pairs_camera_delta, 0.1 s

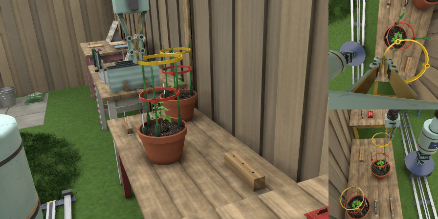R -103 -198 1104, 10 94 33, 95 -18 25, 5. Base. Camera 699, -8 -93 -35

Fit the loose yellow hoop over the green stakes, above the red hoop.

position x=-14 y=-5 z=+28 rotation rx=+0.8 ry=-1.7 rz=+0.1 grip=-5 | base forward=+0 left=+0 turn_left=+0.0
